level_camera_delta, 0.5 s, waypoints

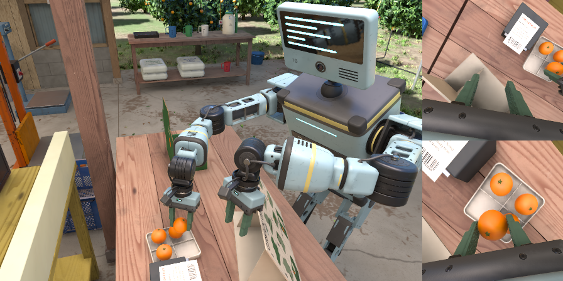R -98 733 742, -6 98 -17, -96 -1 29, 50. L 70 584 590, -13 99 -11, -58 1 81, 50. Base. Camera 835, 0 48 87, 100 0 0

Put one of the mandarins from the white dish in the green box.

R513477615500524500497 L500500500 B500500500
